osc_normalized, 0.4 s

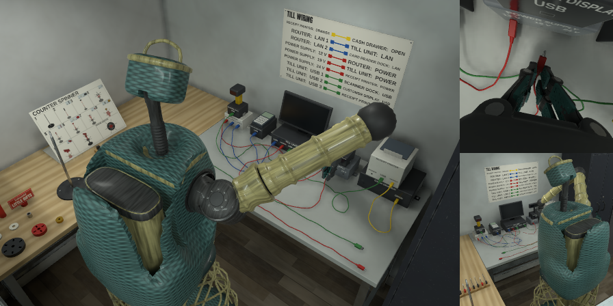R 721 -344 67, 3 -2 -100, -19 -98 1, 11. Base. Camera -584 -715 1314, 62 44 -65, 56 -83 -3

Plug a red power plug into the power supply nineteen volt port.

[0.036, 0.000, -0.133, 0.005, 0.001, 0.113, 1.00, 0.000, 0.000, 0.000]
